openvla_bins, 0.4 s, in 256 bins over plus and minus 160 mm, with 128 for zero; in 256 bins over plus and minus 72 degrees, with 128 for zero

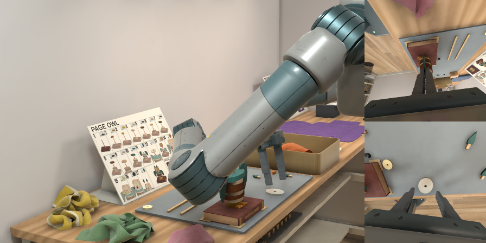R 328 202 2009, 19 98 3, 70 -16 69, 72. L 121 177 1743, 41 55 73, -85 -8 53, 4. Base. Camera 680, -3 -98 -20

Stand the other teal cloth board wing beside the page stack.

128 128 127 128 128 128 143 128 128 127 128 128 128 40 128 128 128
